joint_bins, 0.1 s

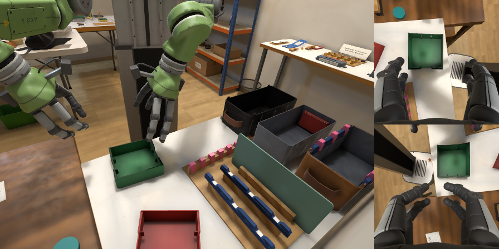R joints 19 -30 78 46 76 -144 32, 389 -222 156, -18 38 -91, 97 19 -11, 28, tips 18 -22 147, 18 22 146, -18 22 147, -18 -22 146. L joints -26 -36 69 63 53 -103 68, 376 -47 135, 0 -39 -92, -99 -15 6, 126, tips 18 74 147, 18 -73 147, -18 -72 148, -18 72 147. Torso joints 844. Base. Camera 822 -70 455, -76 23 -60, 25 97 5

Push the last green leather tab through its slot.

128 129 128 128 128 128 128 57 128 128 128 128 128 128 128 128 128 128 128 128 133 120 133 133 134 121 128 255 128 128 128 128 128 128 128 128 128 128 128 128 128 128 128 128
